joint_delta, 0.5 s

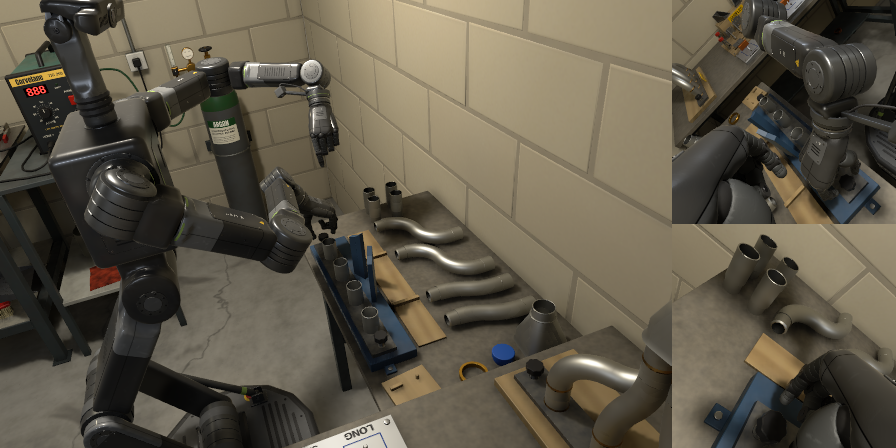R joints 52 -5 -86 80 16 -85 85, 419 144 79, -2 1 -100, 100 1 -2, 26, tips 15 18 124, 15 75 125, 6 43 74, -10 40 65, -22 40 59. L joints 92 48 -94 84 126 -76 -74, 461 199 283, -1 1 -100, 25 97 1, 32, tips 15 -14 124, 15 -79 125, 7 -43 74, -10 -40 66, -22 -40 59. Torso joints 368. Base. Camera 181 -1060 876, 19 82 -53, 94 -31 -13

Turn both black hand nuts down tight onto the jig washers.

R582595499687593414525506t500496500i500504500m500500500r500500500l501499501 L530536483592465580672499t500501500i500500500m500500500r500500499l500500500 B500500500
